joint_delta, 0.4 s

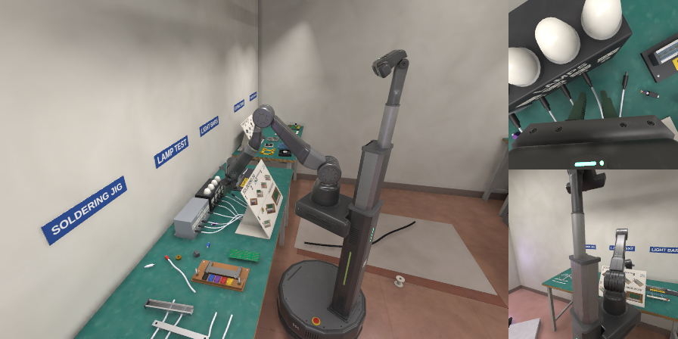R joints -33 59 86 -22 22 47, 606 241 853, 29 2 -96, 9 -100 0, 26. Torso joints 528. Base. Camera -454 1100 1666, 62 -65 -43, -73 -69 -1

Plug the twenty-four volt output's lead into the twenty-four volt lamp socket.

R564506502482484514500 B500500500
